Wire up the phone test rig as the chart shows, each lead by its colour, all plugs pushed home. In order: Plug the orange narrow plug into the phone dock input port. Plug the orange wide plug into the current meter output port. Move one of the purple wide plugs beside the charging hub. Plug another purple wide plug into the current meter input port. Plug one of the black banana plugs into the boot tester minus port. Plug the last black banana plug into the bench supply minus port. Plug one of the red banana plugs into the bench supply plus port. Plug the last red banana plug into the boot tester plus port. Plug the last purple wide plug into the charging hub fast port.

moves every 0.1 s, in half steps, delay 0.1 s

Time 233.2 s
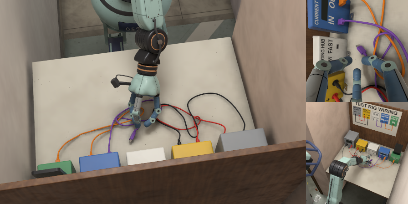C564 R484823390487566426530574560023t500480646i517510647m483510647e480721498

R490506488508482521500
R485508484510478525500
R485508484510476525500
R487506484510476525500
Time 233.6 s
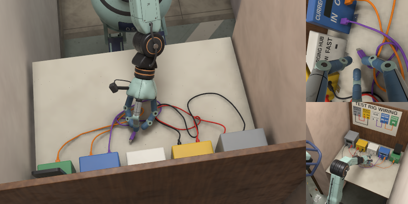C564 R481825387487568428508573568023t500480646i517510647m483510647e480723495

R487506484508478523500
R492516491504488513500
R500522498503496506500
R502520500
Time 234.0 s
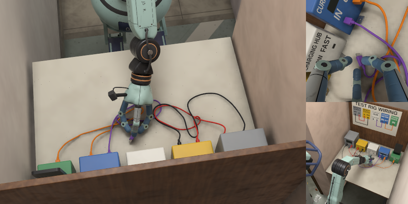C564 R479828385487570430493570571023t500480646i517510647m483510647e480724492

R500516500
R500510500
R500504500
hold
